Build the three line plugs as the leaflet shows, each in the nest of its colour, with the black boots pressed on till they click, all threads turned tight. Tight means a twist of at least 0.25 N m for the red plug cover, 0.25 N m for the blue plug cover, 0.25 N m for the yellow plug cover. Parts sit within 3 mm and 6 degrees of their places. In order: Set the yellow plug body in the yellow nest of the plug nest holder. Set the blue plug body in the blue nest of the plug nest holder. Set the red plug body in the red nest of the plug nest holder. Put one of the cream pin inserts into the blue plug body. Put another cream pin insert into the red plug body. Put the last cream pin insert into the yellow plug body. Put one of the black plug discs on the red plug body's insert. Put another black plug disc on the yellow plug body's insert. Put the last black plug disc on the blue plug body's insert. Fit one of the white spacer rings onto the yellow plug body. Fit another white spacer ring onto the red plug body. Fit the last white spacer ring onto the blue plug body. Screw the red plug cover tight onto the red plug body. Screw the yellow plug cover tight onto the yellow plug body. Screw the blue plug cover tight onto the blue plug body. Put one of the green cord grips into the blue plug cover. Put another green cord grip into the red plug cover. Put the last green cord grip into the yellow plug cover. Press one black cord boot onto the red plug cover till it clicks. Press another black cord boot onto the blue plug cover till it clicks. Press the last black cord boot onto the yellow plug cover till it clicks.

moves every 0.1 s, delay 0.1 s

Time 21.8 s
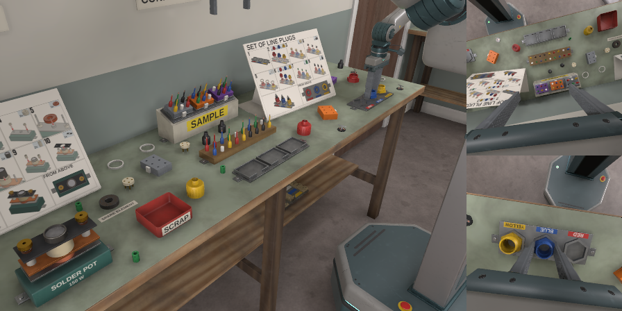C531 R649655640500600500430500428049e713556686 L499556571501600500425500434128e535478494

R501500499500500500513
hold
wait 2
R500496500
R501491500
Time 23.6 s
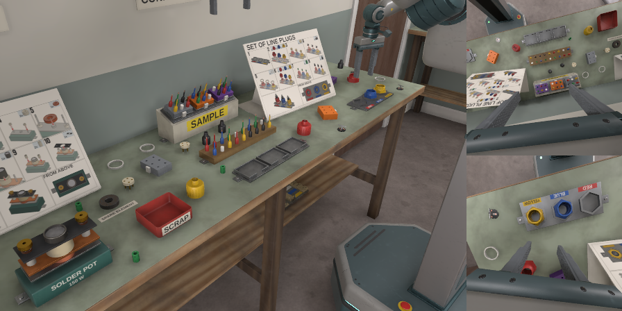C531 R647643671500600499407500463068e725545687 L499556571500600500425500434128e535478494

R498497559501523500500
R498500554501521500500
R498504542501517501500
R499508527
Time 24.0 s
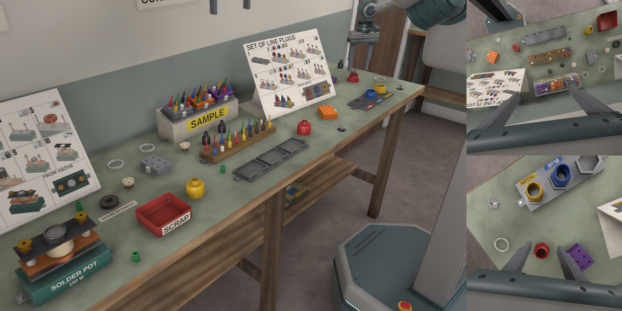C531 R646642690501600499401501488068e726545687 L499556571500600500425500434128e535478494

R501509513
R501506505
hold
hold
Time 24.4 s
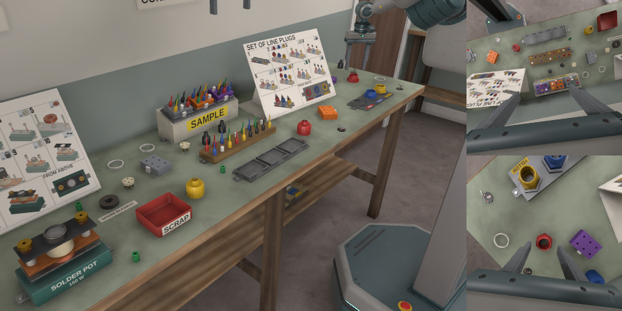C531 R646645697500600500400500497068e725547686 L499556571500600500425500434128e535478494

hold
hold
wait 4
R501505499e493499501
R501513498e493505500
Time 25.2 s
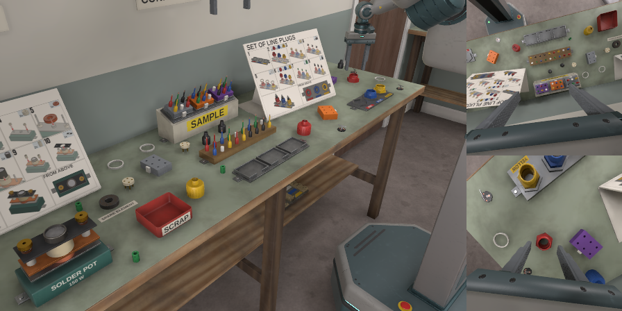C531 R646645698500600500400500497068e725547686 L499556571500600500425500434128e535478494

R501523499e490509500
R501529499e490516499
R501527499
R502520499
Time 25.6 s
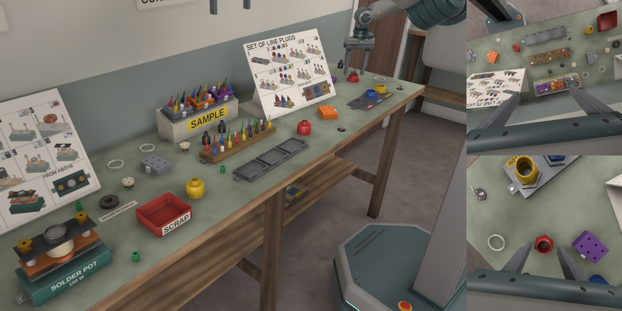C531 R646653697500600500400500497068e723549686 L499556571500600500425500434128e535478494

R501511499500500500500
hold
hold
hold
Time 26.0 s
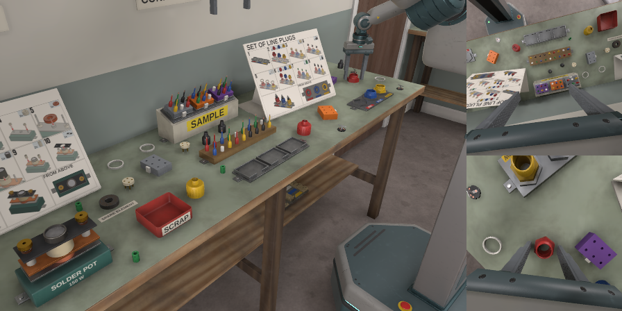C531 R646657697500600500400500497068e722552686 L499556571500600500425500434128e535478494

R501499500500500500477
hold
hold
hold
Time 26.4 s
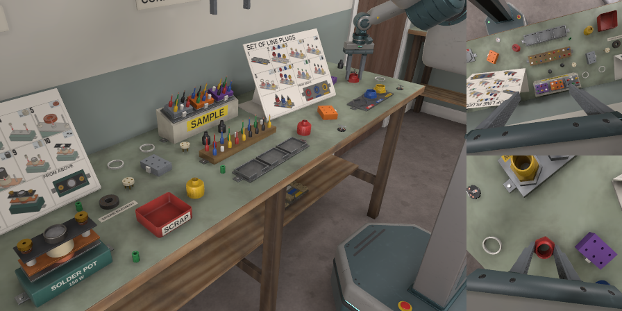C531 R646657697500600500400500497049e722552686 L499556571500600500425500434128e535478494

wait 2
R500493499
R500486498
R499475496500499500500
R497469490500497500500
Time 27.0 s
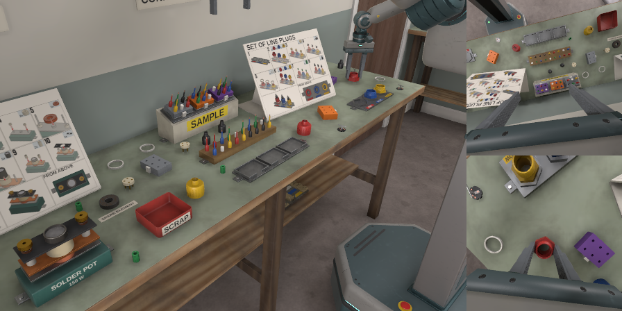C531 R646655697500600500400500497049e722551686 L499556571501600500425500434128e535478494

R491473473500492500500
R485482456500487500500
R480491443500483500500
R478495438500481500500e472499501
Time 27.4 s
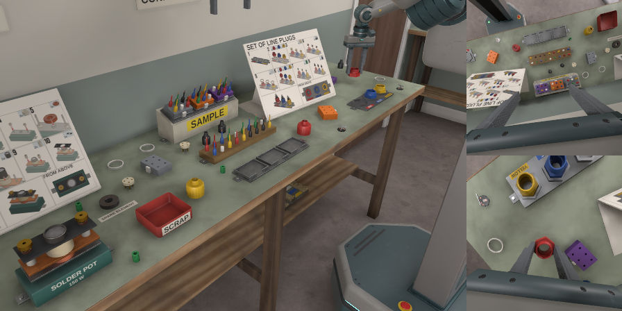C531 R643647688500600500401500487049e722548687 L499556571500600500425500434128e535478494

R477497436499481500500
R478497435499481500500
R479497434499480500500
R480497434500480500500
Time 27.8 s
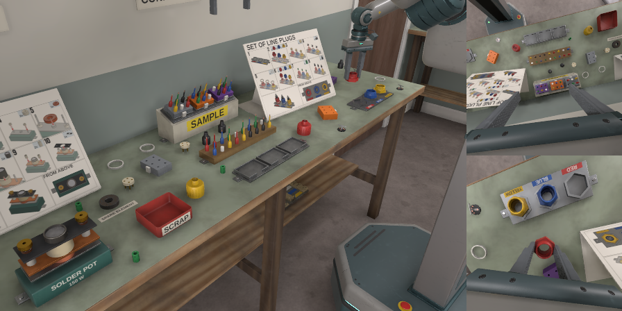C531 R635646668500600500406500467049e713548687 L499556571501600500425500434128e535478494

R485498433500480500500
R491498432500480500500e461505495
R500498432499480500500e464504494
R508498433499480500500
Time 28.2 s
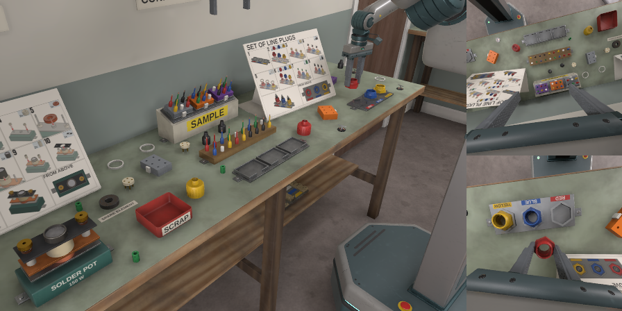C531 R630646646500600501416501446049e701549686 L498556571501600500425500434128e535478494

R513500440499482500500
R513503449499484500500
R510507465
R506510481500494500500
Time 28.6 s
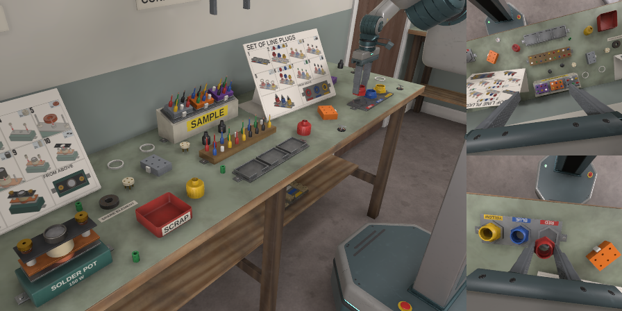C531 R632646629500600500427500432049e691552684 L498556571501600500425500434128e535478494

R504508492
R502505497
hold
hold
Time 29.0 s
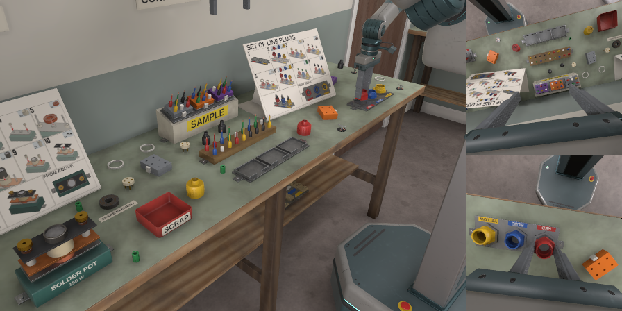C531 R634649624500600500430500428049e689554683 L498556571501600500425501434128e535478494

hold
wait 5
R502504500
R502508500
R503512500
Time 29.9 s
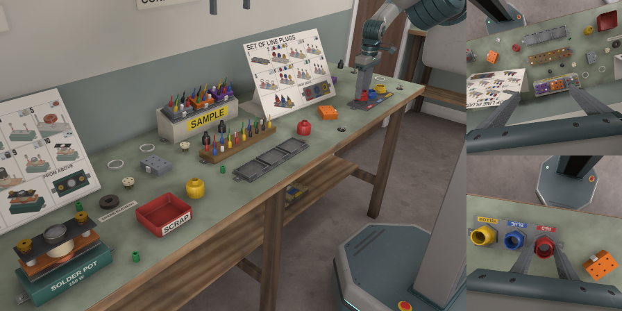C531 R634650624500600500430500428049e689555683 L498556571501600500425501434128e535478494

R502513500
R501512500
R501510499
R501507499
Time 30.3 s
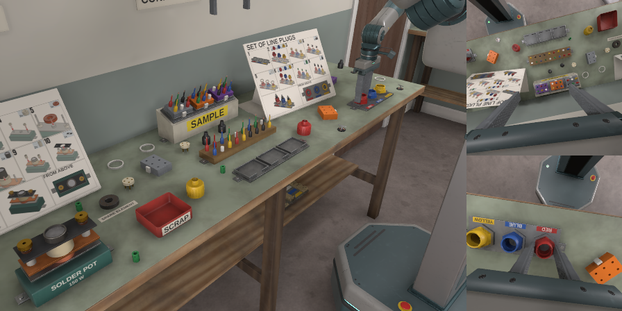C531 R634654624500600500430500428049e689558682 L498556571501600500425501434128e535478494

R501503500
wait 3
L501498499
L500497497500499500500
L499496493500498501500
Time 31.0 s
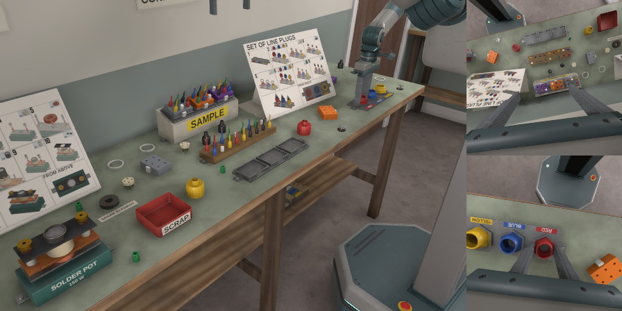C531 R634655624500600500430500428049e689559682 L498556571501600500425501434128e535478494

L498495490500497501500
L497494486500496501500
L496493483501495500500e502498490
L496493480501495500500e503497488
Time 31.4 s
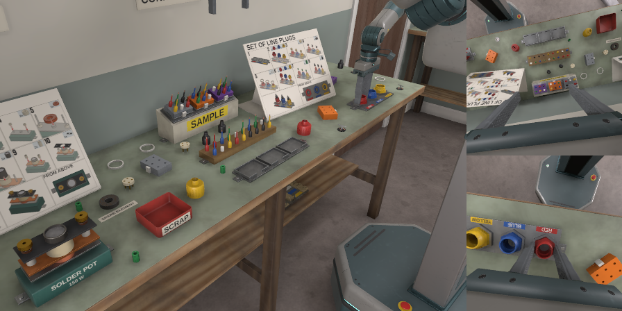C531 R634655624500600500430500428049e689559682 L497555568500600500427500432128e536478492

L495492477501494500500e504497485
L495491474501493500500e504497483
L495491471501492500500e505498480
L495491468501491500500e506498478
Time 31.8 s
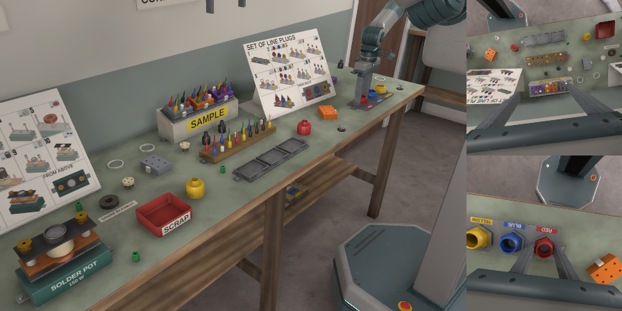C531 R634655624500600500430500428049e689559682 L495553562500600501431501428128e537477486

L496492466501491500500e506500476
L496492464501490500500e506501474
L497493462501490499500e507502472
L498494461502489498500e507504470
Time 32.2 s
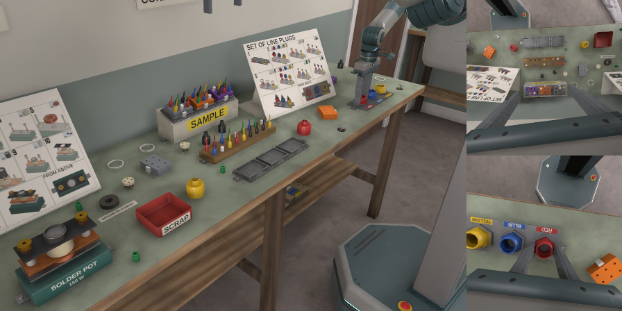C531 R634655624500600500430500428049e689559682 L493551551500600503439502421128e539476477

L499496460502488498500e508505469
L500499459503488497500e509507467
L502501458503488497500e509509467
L505503459503488496500e508512466
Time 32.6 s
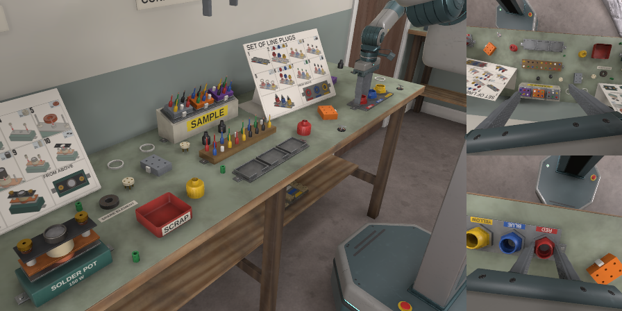C531 R634655624500600500430500428049e689559682 L492550538502600506450506413128e542478465

L507506460503488495500e508515466
L508509462504488495500e508517466
L510512464504488494500e507520467
L512514467504489493500e507523468
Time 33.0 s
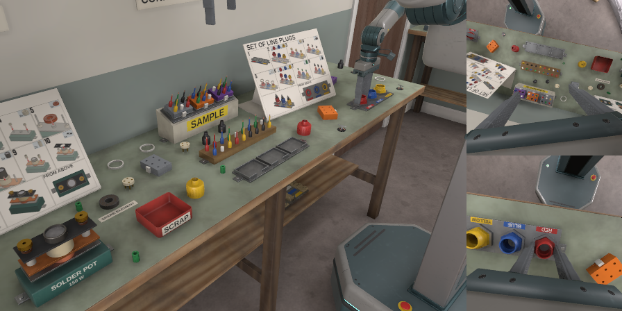C531 R634655624500600500430500428049e689559682 L493552525505599511463512408128e545483453

L514517470504490492500e505526470
L516520474505490491500e505528471
L518522479505491491500e504530473
L520524484505492491500e502533476
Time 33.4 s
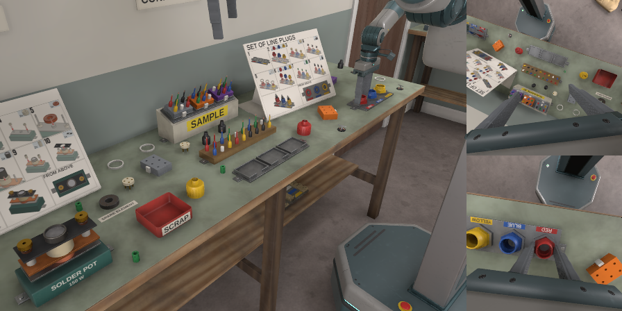C531 R634655624500600500430500428049e689559682 L496556516511598516474519405128e548491441

L521524489505493491500e501535478
L521525493505495491500e498538482
L520525496505496491500e497538485
L520525500504498491500e495539489
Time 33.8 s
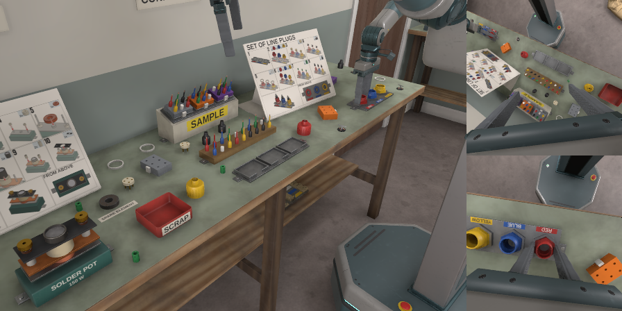C531 R634655624500600500430500428049e689559682 L502565510520595525486528405128e549502433

L520524504504499492500e494539492
L520523509504501493500e492541495
L520522513503502493500e490541499
L521521517503503493500e488540503
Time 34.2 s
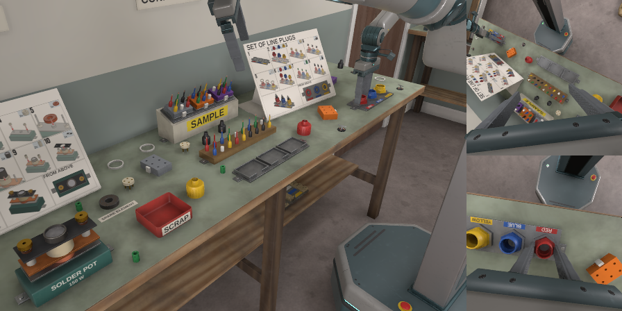C531 R634655624500600500430500428049e689559682 L508573511528591530491534406128e548514429

L521520520503504494500e487539506
L521517523503505494500e486535510
L522515526502506495500e484534512
L522513528502506495500e483531516
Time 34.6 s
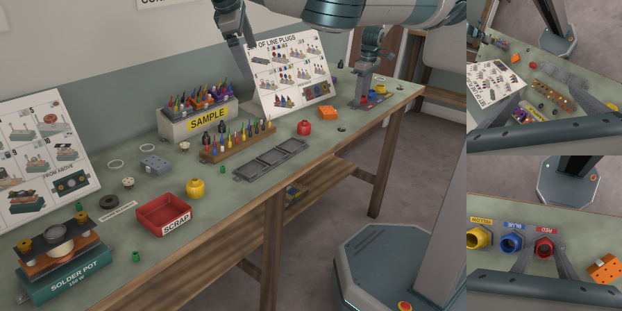C531 R634655624500600500430500428049e689559682 L514580517536588532490538408128e545526430

L522510529501507496500
L521508530501507497500
Re499501500 L521505530500508498500e482522524
L521503530500509499500e481519525
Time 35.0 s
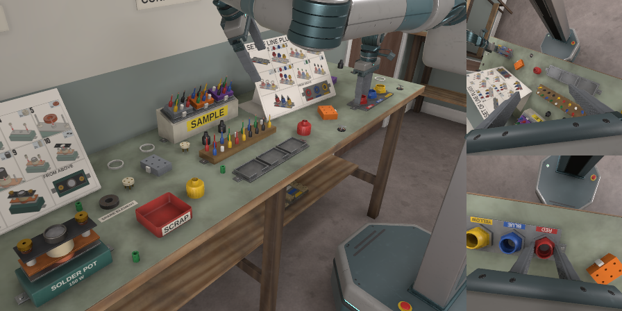C531 R634655624500600500430500428049e689559682 L521584526542585530485540409128e540535435

L521501531500509499500e480514527
L521499531499510500500e480511530
L517498528499509502500e481505530
L512497525499510504500e483502528
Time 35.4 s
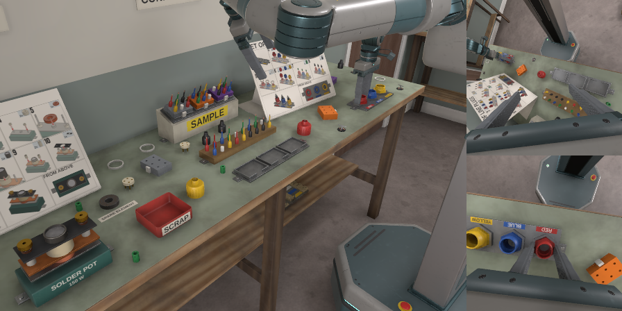C531 R634655624500600500430500428049e689559682 L526586535546585526478540411128e534540443

L505498521499511507500e484499528
L499498518499512510500e485497528
L493498516498512512500e486494526
L491496514498512513500e488494524
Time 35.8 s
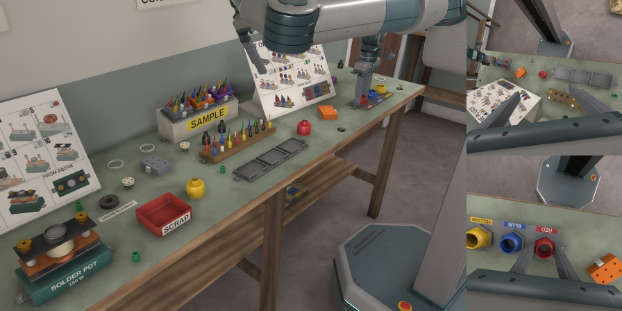C531 R634655624500600500430500428049e689559682 L529585543543588519464536414128e529540452

L489495513498511513500e488491523
L489493513498511513500e489490522
Re498500499 L488492512498510513500e491488522
L488491511498510512500e492488521
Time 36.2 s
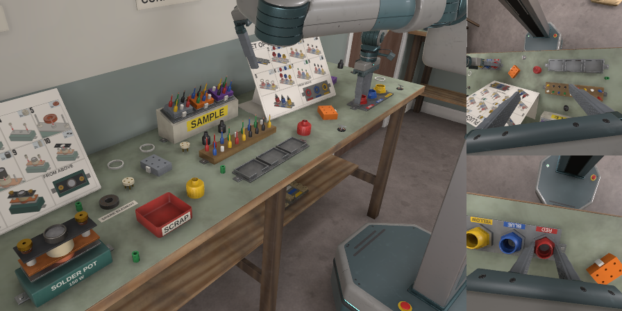C531 R634655624500600500430500428049e689559682 L526584548532594512448528419128e526537459

L488490510498509512500e493487520
L489489509498508511500e494486518
L490489508498508511500e495486516
L490489507498507510500e496486514
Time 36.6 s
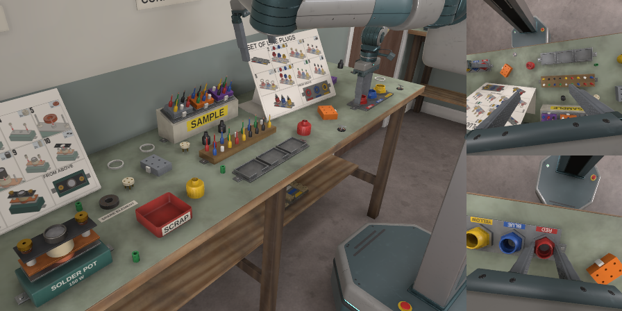C531 R634655624500600500430500428049e689559682 L521582551521598507437519425128e524533465

L491489507498506510500e496487515
L491489506498505509500e497488512
L492490505498505508500e497489513
L493490504498504507500e498489510
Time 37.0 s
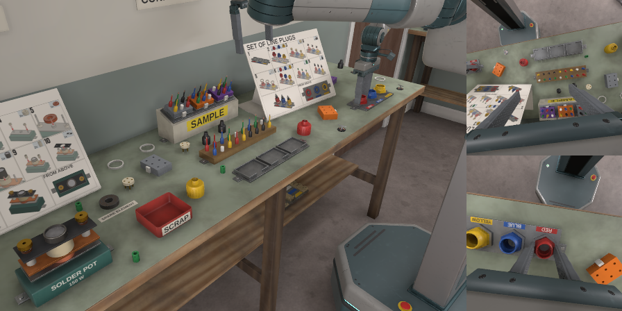C531 R634655624500600500430500428049e689559682 L518578554510599503430510429128e523529469

L494491503498504506500
L495492503498503505500
L497493502499502504500
L498494502499502503500
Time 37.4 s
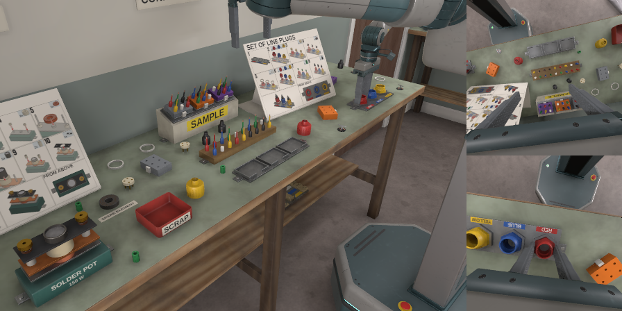C531 R634655624500600500430500428049e689559682 L515576555503600501426503433128e522526471

L499495501
L500497501500501502500
hold
L501499500500500501500
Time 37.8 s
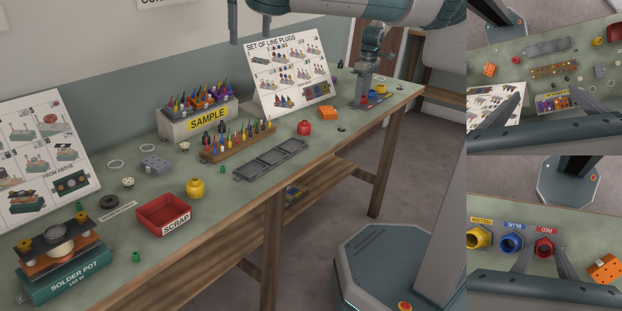C531 R634655624500600500430500428049e689559682 L514575555501600500425501434128e522525472

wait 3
L502498500
L504497500
hold
hold
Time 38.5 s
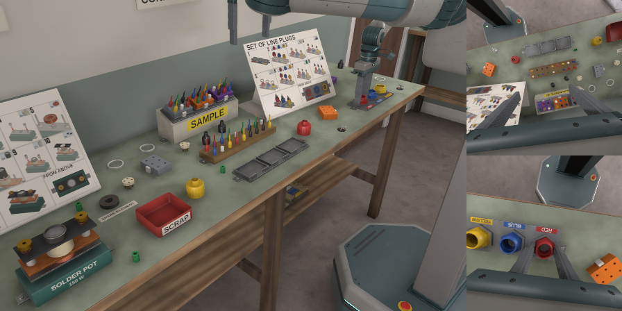C531 R634655624500600500430500428049e689559682 L514574555500600500425500434128e522525472

hold
hold
R501501500500500500513 L498504498500501500460
R502500500 L494510495500502500460
R502495499 L485521491500503500460e501507494
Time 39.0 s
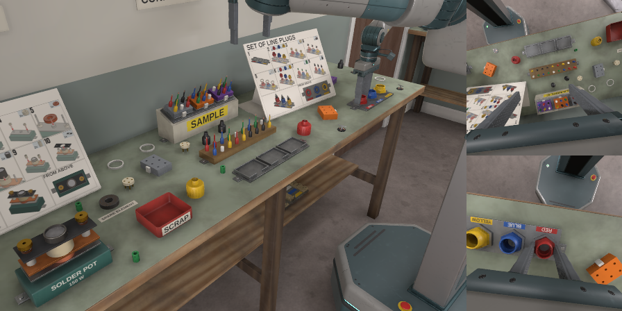C531 R634655624500600500430500428057e689559682 L514574555500600500425500434128e522525472

R502487499 L477531487500504500500e502509490
R501476500 L470541484500506500500
R505468502 L465548481500507501500
R519469511499501500500 L463551480500507501460
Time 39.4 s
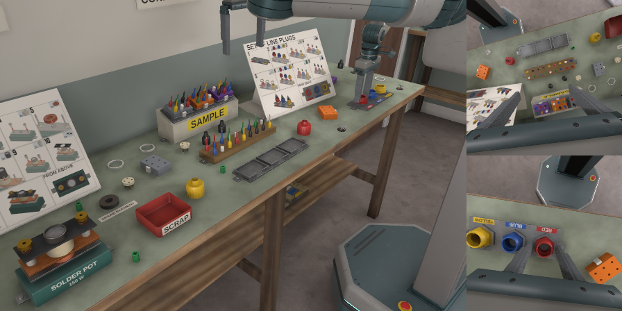C531 R634653624500600500430500428062e689557682 L509582553501600500423500437127e523528469

R536476521499502500500e546478512 L462552480500507501462
R551484529499503500500e564480512 L461552479500507501500
R558487533500504500500 L461552479500508501500
R561489535500504500500 L461553479500508501500
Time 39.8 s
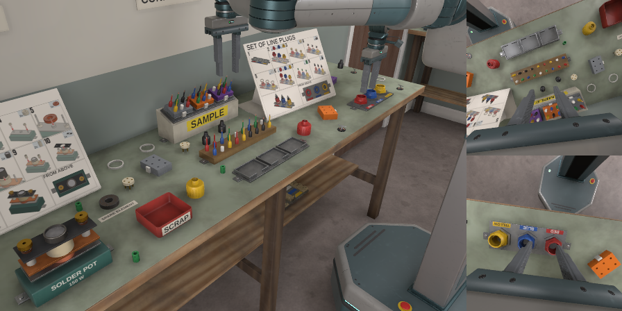C531 R643644630500600500429500429062e701550686 L495601546501600500417501444050e523533466

R562489535500504500500 L460553479500508501500
R562490535500504500500 L460553479500508501500
R561490535500504500500e588483487 L461553479500507501500
R561490535500504500500 L461553480500507502500
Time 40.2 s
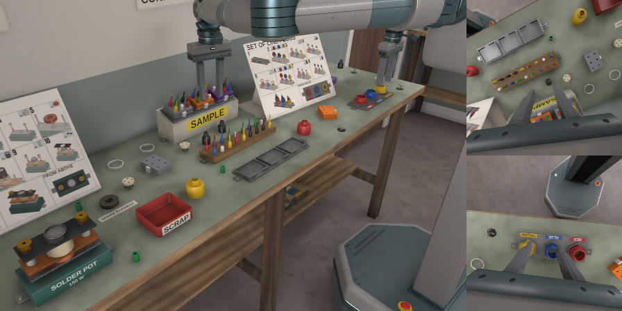C531 R660641640500600499426499432062e729545686 L483616540501600500413501451050e523539466

R562490535500504499500 L461552480500507502500e496516517
R562490536500504499500 L463549481500507501500e496517520
R562490536500504499500 L466544483500507501500e496517522
R562490535501504500500 L473534487e496515521
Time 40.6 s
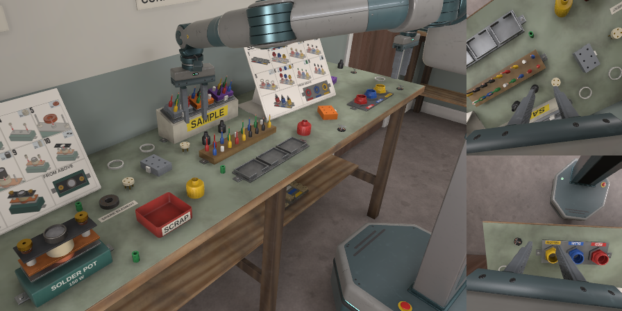C531 R682637653499600499423499436062e758540678 L469636533501600500409501459050e522544471

R561490535501504500500 L482524491500504501500
R562491535501504499500 L490513495
R561490535500504499500
R558491533500504499500
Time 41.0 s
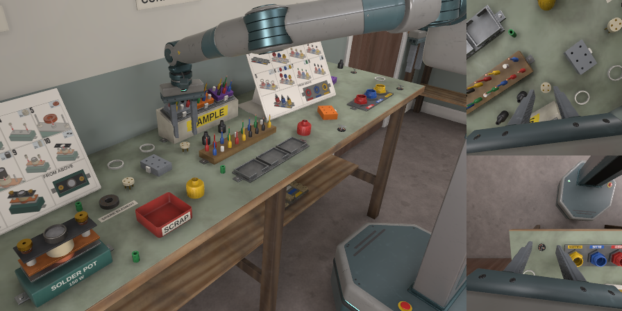C531 R701634664499600500420499439062e783539663 L462645529501600499407501463050e521548476

R553492530500503500500
R541493524
R529495516501502500500
R517497509
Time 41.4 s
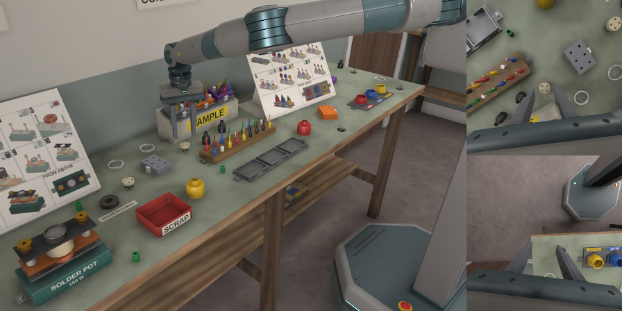C531 R719631674499600499418499442062e797540649 L461646529500600500407500464050e521549476

hold
hold
hold
hold
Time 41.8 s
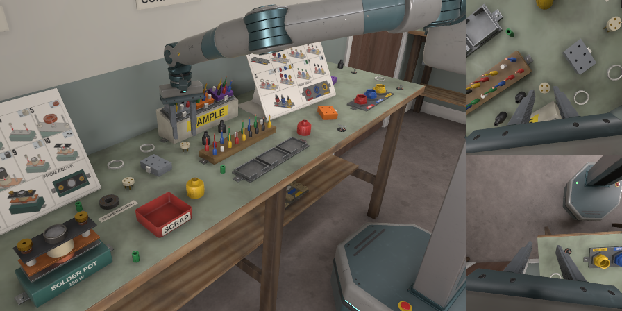C531 R723631677500600500418499443062e799540646 L461646529500600499407500464050e521549477

hold
hold
hold
L500499499
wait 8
L501503499
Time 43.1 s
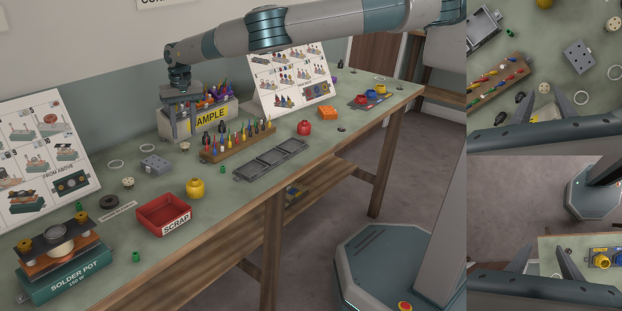C531 R723631677500600500418500443062e799540646 L461646529500600500407500464050e521549477

L501508499
L500515499
L500520499
L500518500
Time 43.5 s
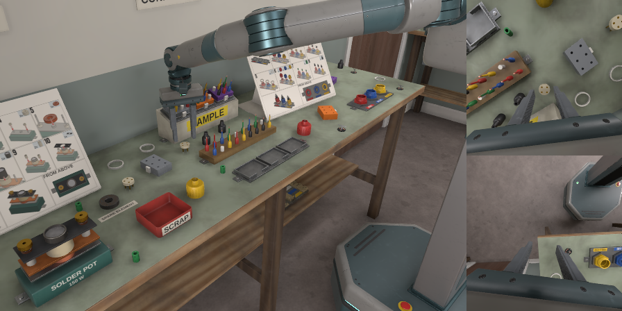C531 R723631677500600500418500443062e799540646 L461649529500600499407500464050e521550477

L500514499
L501508499501500501500
hold
hold
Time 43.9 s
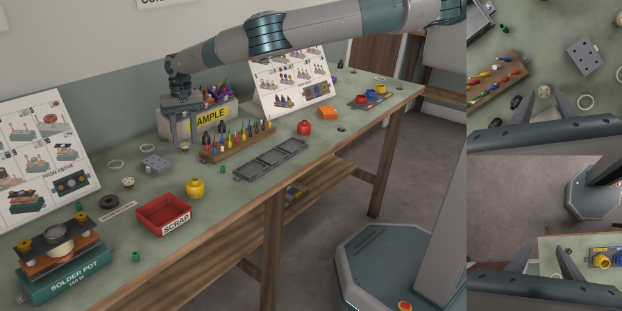C531 R723631677500600500418500443062e799540646 L461654529500600500407500464050e521552479

L501499499500500500500
hold
L501499500500500500479
hold
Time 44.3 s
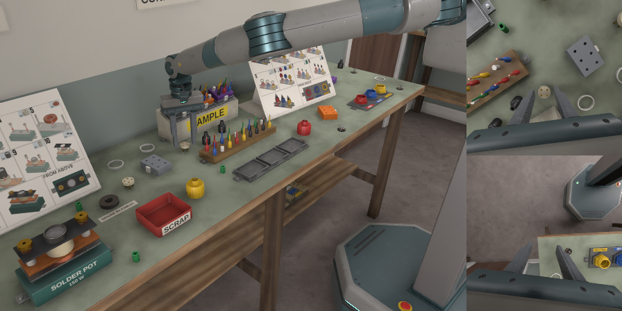C531 R723631677500600500418500443062e799540646 L461654529500600500407500464050e521553478

hold
hold
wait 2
L500492499
L500484499
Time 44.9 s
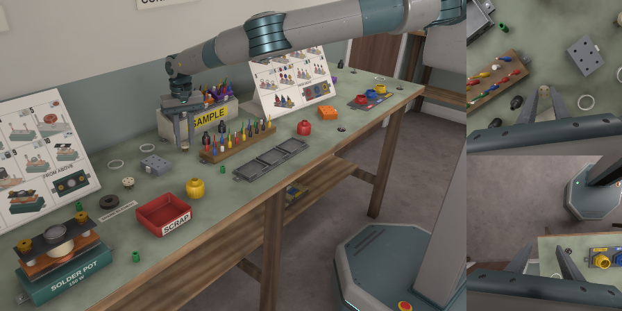C531 R723631677500600500418500443062e799540646 L461654529500600500407500464032e521553478

L500468499
L502455501
L510446507500499500500
L521447515500498499500e501478488
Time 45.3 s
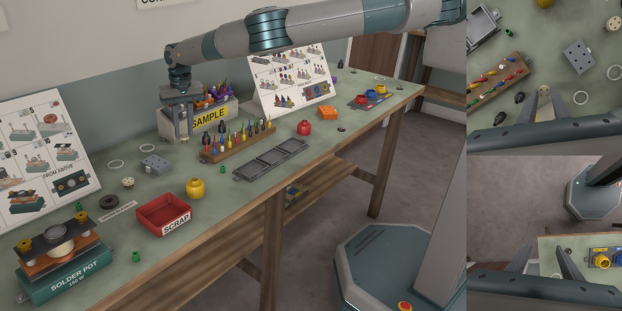C531 R723631677500600500418500443062e799540646 L461644529499600500407500464032e521549476

L535462526500497499500e500482493
L546479535500496499500e500488498
Re498502501 L554492541500495500500
L557499543500494500500
